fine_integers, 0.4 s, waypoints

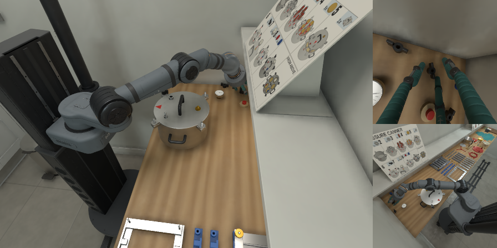R 576 582 30, 22 57 -79, 29 73 61, 56. Base. Camera 626 -389 712, -26 65 -72, 94 34 -4
57632,58240,3036,5368,28172,9709,5579,0,0,0

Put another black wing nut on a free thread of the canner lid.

57609,58314,2739,5369,28166,9709,1979,5,-28,-1
